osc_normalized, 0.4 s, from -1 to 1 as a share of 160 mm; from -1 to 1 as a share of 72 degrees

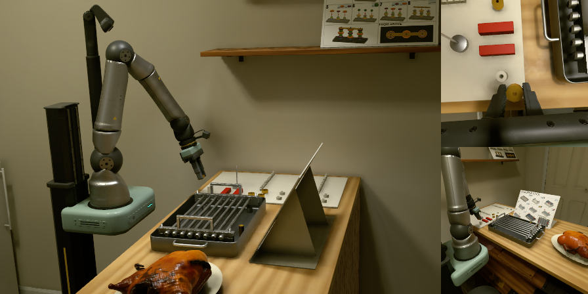R 311 244 94, 35 0 -94, 2 -100 0, 25. Base. Camera 1052 -1712 690, -31 92 -23, 95 31 -4

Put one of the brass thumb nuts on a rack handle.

[0.137, -0.361, 0.119, -0.002, 0.211, 0.011, 1.00, 0.000, 0.000, 0.000]
